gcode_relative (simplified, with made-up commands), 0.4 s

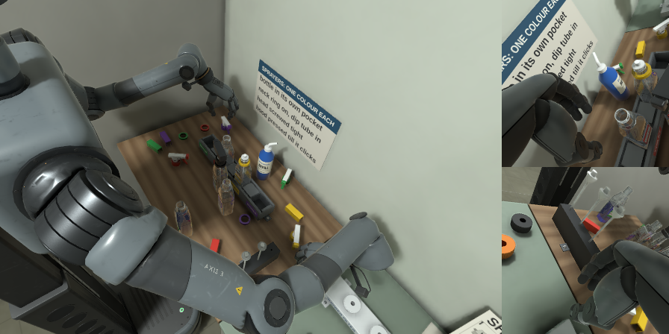R 487 -394 100, 0 1 -100, -53 85 1, 30, tips 17 23 124, 26 70 125, 6 70 125, -15 70 121. L 548 183 254, 0 0 -100, -77 64 0, 42, tips 17 -18 123, 26 -76 125, 6 -76 124, -15 -76 121. Base. Camera 111 -475 907, 44 47 -77, 80 -60 9

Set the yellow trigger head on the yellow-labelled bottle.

T1 G91 G1 X1.0 Y1.5 Z-0.5 A0.0 B0.0 C0.0 S30.3
T2 G91 G1 X-0.7 Y1.9 Z-0.2 A0.0 B0.0 C0.0 S41.3
M100 (base) 1.4 0.1 10.4
